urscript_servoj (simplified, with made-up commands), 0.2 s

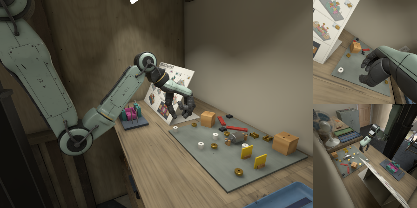R joints -23 4 129 -12 -96 10, 521 164 960, 3 -3 -100, 99 13 2, 23, tips 20 35 148, 31 77 150, 8 76 150, -13 48 79. Torso joints 668. Base. Camera 383 -501 1277, 6 93 -37, 99 -9 -7
servoj([-0.4093, 0.0756, 2.2516, -0.2014, -1.6799, 0.1802])
rq_move(205)
set_thumb([0.020, 0.035, 0.148])
set_index([0.031, 0.077, 0.150])
set_middle([0.008, 0.076, 0.150])
set_ring([-0.013, 0.048, 0.079])
set_torso([0.668])
set_base([0.000, 0.000, 0.0000])

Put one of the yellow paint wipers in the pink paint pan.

servoj([-0.3593, 0.1381, 2.1593, -0.3275, -1.6818, 0.3315])
rq_move(210)
set_thumb([0.020, 0.036, 0.148])
set_index([0.031, 0.076, 0.150])
set_middle([0.008, 0.075, 0.149])
set_ring([-0.013, 0.048, 0.080])
set_base([0.000, 0.000, -0.0001])
